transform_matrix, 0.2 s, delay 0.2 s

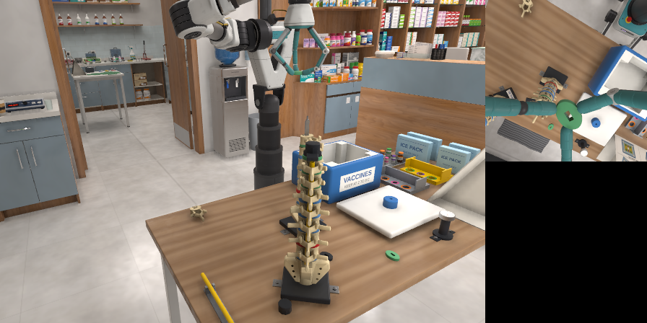R 549 -337 430, 0 0 -100, 11 99 0, 27, tips 0 -19 166, 18 11 167, -17 11 167. Base. Camera 1259 -1007 566, -78 52 -36, 56 83 -3
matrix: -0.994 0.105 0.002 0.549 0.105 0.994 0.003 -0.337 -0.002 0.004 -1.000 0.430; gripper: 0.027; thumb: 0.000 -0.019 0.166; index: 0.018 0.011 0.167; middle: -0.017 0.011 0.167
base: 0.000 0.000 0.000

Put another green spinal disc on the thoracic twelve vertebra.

matrix: -0.933 -0.360 0.002 0.618 -0.360 0.933 -0.001 -0.365 -0.001 -0.001 -1.000 0.392; gripper: 0.012; thumb: 0.000 -0.016 0.165; index: 0.014 0.008 0.165; middle: -0.012 0.009 0.166
